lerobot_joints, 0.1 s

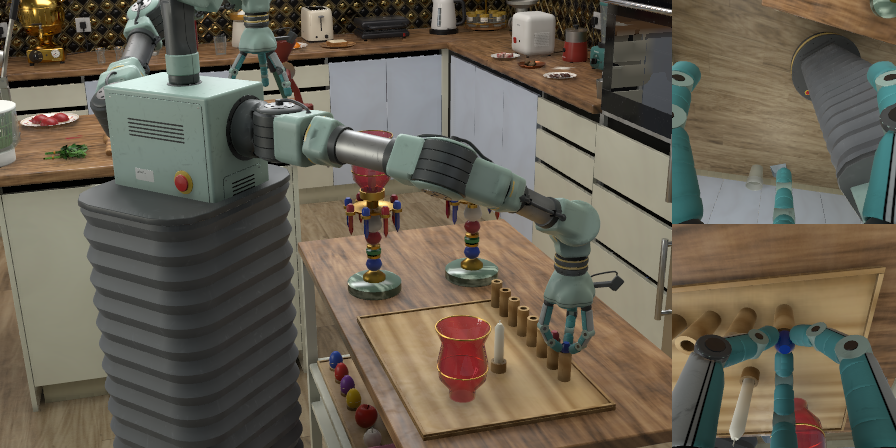R joints 88 99 -120 69 -97 71 -64, 200 -743 83, 0 0 -100, -98 -19 0, 14, tips 0 -14 146, 13 7 146, -14 8 146. L joints 117 33 -86 103 -109 128 -61, 432 135 449, 0 0 -100, 0 -100 0, 142, tips 0 82 147, 71 -41 147, -71 -41 147. Torso joints 493. Base. Camera -1266 -1237 883, 77 53 -34, 55 -83 -4
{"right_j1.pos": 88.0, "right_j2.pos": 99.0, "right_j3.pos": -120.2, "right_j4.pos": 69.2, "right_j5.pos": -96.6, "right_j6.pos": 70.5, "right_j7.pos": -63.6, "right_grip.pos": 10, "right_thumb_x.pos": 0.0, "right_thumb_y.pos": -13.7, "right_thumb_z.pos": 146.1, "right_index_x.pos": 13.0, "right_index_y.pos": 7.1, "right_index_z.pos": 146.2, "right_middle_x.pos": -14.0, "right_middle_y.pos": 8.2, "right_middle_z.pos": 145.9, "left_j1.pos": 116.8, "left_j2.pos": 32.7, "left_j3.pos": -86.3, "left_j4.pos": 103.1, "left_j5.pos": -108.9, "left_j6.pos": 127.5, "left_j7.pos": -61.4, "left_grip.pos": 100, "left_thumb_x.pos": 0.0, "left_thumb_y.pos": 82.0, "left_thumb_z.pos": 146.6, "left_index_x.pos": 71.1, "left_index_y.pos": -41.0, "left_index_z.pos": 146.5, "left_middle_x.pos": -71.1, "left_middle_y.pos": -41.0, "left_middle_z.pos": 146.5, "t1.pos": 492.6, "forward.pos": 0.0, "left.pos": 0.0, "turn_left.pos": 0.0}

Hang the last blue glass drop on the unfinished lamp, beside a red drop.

{"right_j1.pos": 87.5, "right_j2.pos": 100.4, "right_j3.pos": -116.0, "right_j4.pos": 70.8, "right_j5.pos": -100.3, "right_j6.pos": 74.4, "right_j7.pos": -63.9, "right_grip.pos": 0, "right_thumb_x.pos": 0.0, "right_thumb_y.pos": -7.8, "right_thumb_z.pos": 143.6, "right_index_x.pos": 4.9, "right_index_y.pos": 2.9, "right_index_z.pos": 142.3, "right_middle_x.pos": -5.9, "right_middle_y.pos": 3.6, "right_middle_z.pos": 142.0, "left_j1.pos": 116.8, "left_j2.pos": 32.8, "left_j3.pos": -86.3, "left_j4.pos": 103.2, "left_j5.pos": -108.9, "left_j6.pos": 127.5, "left_j7.pos": -61.4, "left_grip.pos": 100, "left_thumb_x.pos": 0.0, "left_thumb_y.pos": 82.0, "left_thumb_z.pos": 146.6, "left_index_x.pos": 71.1, "left_index_y.pos": -41.0, "left_index_z.pos": 146.5, "left_middle_x.pos": -71.1, "left_middle_y.pos": -41.0, "left_middle_z.pos": 146.5, "t1.pos": 492.6, "forward.pos": -0.2, "left.pos": 0.0, "turn_left.pos": 0.0}
